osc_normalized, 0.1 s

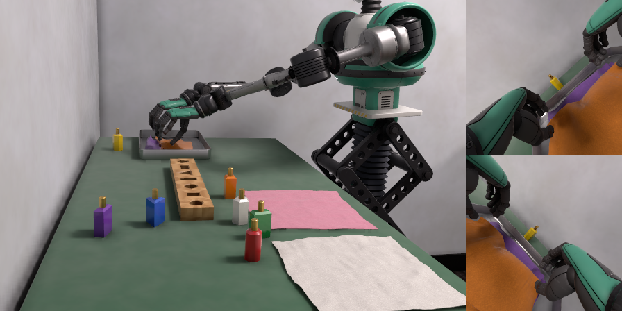R 701 -213 52, 36 7 -93, 88 30 37, 26, tips 15 26 125, 21 67 125, 4 67 125, -13 68 121, -28 70 109. L 688 -22 57, 39 0 -92, -91 13 -39, 27, tips 15 -26 124, 21 -67 125, 4 -68 125, -12 -68 122, -27 -69 110. Base. Camera 767 1430 370, -20 -95 -24, -98 19 5

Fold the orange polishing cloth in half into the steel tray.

[-0.037, -0.004, 0.036, -0.007, 0.049, -0.014, 0.46, 0.000, 0.000, 0.000, 0.000, 0.000, 0.000, 0.000, 0.000, 0.000, 0.000, 0.000, 0.000, 0.000, 0.000, 0.000, -0.034, -0.007, 0.034, -0.001, 0.031, -0.030, 0.45, 0.000, 0.000, 0.000, 0.000, 0.000, 0.000, 0.000, 0.000, 0.000, 0.000, 0.000, 0.000, 0.000, 0.000, 0.000, 0.000, 0.000, 0.000]
